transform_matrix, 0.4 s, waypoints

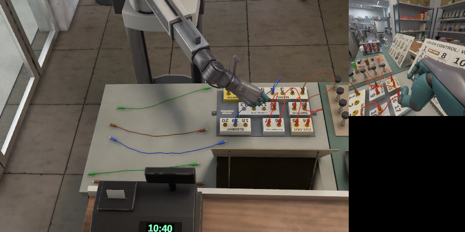R 572 527 204, -39 51 -77, 70 71 11, 8, tips 17 29 104, 18 67 105, 6 36 87, -8 32 78, -18 32 70. Base. Camera 1747 448 1484, -63 -15 -76, -13 99 -9
matrix: -0.599 0.700 -0.390 0.572 0.496 0.706 0.506 0.527 0.629 0.110 -0.769 0.204; gripper: 0.008; thumb: 0.017 0.029 0.104; index: 0.018 0.067 0.105; middle: 0.006 0.036 0.087; ring: -0.008 0.032 0.078; little: -0.018 0.032 0.070
base: 0.000 0.000 0.000

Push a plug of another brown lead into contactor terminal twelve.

matrix: -0.601 0.700 -0.386 0.567 0.495 0.705 0.508 0.524 0.628 0.115 -0.770 0.208; middle: 0.006 0.037 0.086; little: -0.018 0.032 0.071
base: -0.059 -0.043 0.000
